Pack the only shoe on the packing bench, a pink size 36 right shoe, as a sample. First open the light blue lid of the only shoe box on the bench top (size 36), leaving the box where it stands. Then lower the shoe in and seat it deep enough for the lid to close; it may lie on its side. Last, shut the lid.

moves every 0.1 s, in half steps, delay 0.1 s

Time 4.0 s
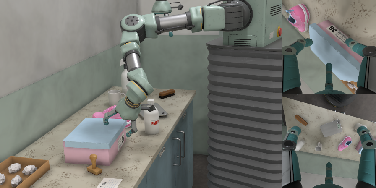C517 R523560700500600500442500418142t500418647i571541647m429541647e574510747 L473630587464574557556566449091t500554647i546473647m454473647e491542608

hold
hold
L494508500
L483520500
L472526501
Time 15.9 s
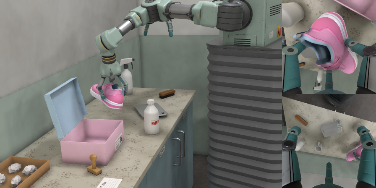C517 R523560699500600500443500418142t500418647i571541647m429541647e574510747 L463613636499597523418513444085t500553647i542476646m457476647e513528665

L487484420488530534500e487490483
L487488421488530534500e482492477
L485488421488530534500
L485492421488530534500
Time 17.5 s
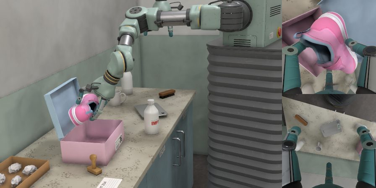C517 R523559699500600500443500418142t500418647i571541647m429541647e574510747 L444615586442579521422439512085t500553647i543476646m457476647e495539634

L491510495
Li485513497
L502496501499500502500
hold
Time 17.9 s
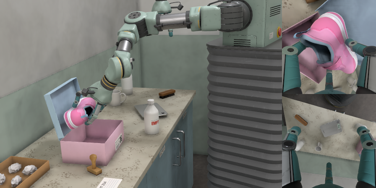C517 R523559699500600500442500418142t500418647i571541647m429541647e574510747 L442618584440577522423437513085t500553647i543477646m457476647e495541632

hold
L504494499
L504502499
L503516499499498502500i486512497m517517495
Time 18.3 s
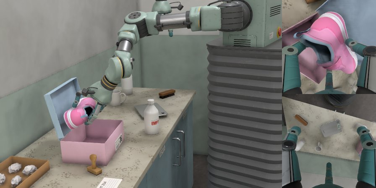C517 R523560699500600500443500418142t500418647i571541647m429541647e574510747 L442618584440577521424437514085t500554647i543477646m457476647e495542632

L503534499499496502500
L503548499e504542495
L503558499e504546493
L503564499501498503500e506552489
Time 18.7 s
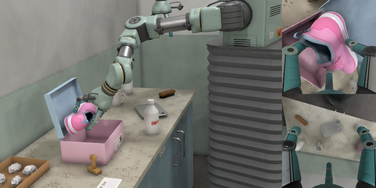C517 R523559699500600500442500418142t500418647i571541647m429541647e574510747 L441626584439577520424437513085t500554647i543477646m457476647e496548632

L504570501e508562488
L504570501e510560489
L504564501m516518496e510554489
L504556499e510548489
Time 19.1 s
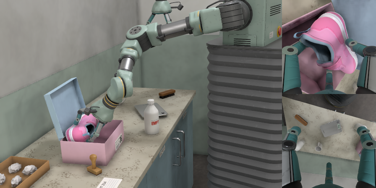C517 R523559699500600500442500418142t500418647i571541647m429541647e574510747 L441639584439577520424436512085t500554647i543477646m457476647e497558630

L504544499e508540488
L504530499e507528492
L504518499
L504508501
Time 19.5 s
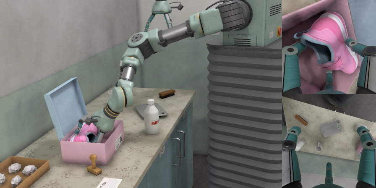C517 R523559699500600500442500418142t500418647i571541647m429541647e574510747 L441646584439576520424436512085t500554647i542477646m456477647e498563628

hold
Lt500481498i487512498
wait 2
Lt500490499i494506499m509509498
Lt500499500i499500500m501500500
Lt500501500i501499500m499499500
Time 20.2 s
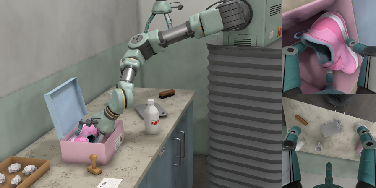C517 R523560699500600500442500418142t500418647i571541647m429541647e574510747 L441647584439576520424436512088t500556646i543476646m455476647e499564628

Lt500502500i502499500m498499500
Lt500503500i503499500m497499500
Lt500507500i510495500m491495500
Li510494500m492494500
Lt500502500i507495500m495495500
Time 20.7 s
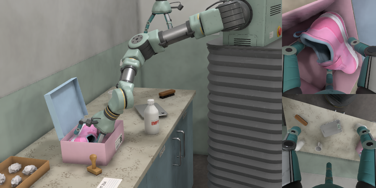C517 R523560699500600500442500418142t500418647i571541647m429541647e574510747 L441647584439576520424436512103t500562647i551472647m448472647e499564628

hold
hold
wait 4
L504496499499500497500
L509496499498500493500
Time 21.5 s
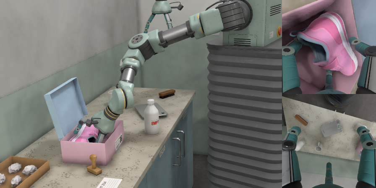C517 R523559699500600500443500418142t500418647i571541647m429541647e574510747 L441647584439576520424436512106t500562646i553469647m447470647e499564628

L511494498497500490500
L516494497496500488500
L516492497496500488500
L518492498496500486500
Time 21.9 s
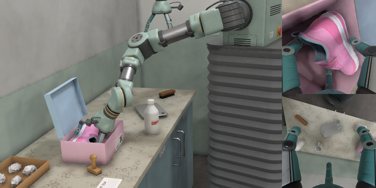C517 R523559699500600500443500418142t500418647i571541647m429541647e574510747 L443646584443580518421441513106t500562646i553469647m447470647e498562629

L516490495496500486500
L516490495496500486500
L518488496496500488500
L520484496496500488500
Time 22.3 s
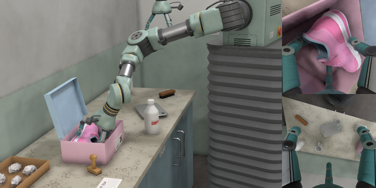C517 R523559699500600500442500418142t500418647i571541647m429541647e574510747 L446646583450585517416448514106t500562646i553469647m447470647e498560630

L522478497498500489500
L520472496498500489500
L520464496498500489500e492466504
L518456496497500490500
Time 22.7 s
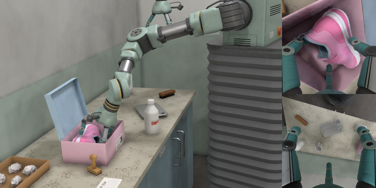C517 R523559699500600500442500418142t500418647i571541647m429541647e574510747 L449643582456588515413454515106t500562646i553469647m447470647e497556631

L514444496497500490500
L511432498497500490500
L508416501499498489500
L508398501499494489500e495418513
